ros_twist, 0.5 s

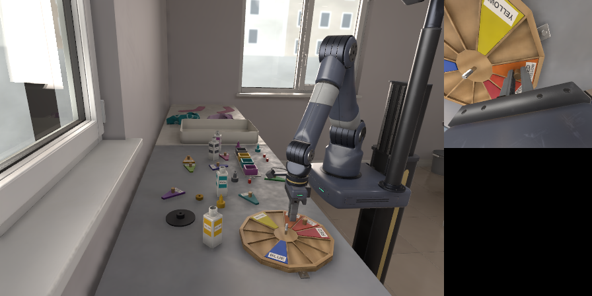R 349 241 32, 0 0 -100, -14 -99 0, 14. Base. Camera 678 1009 531, -11 -94 -32, -99 10 3

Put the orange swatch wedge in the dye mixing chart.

twist: {linear: {x: -0.001, y: 0.000, z: -0.001}, angular: {x: 0.00, y: 0.00, z: 0.00}}
gripper: {position: 0.025}
cmd_vel: {linear: {x: 0.000, y: 0.000}, angular: {z: 0.000}}
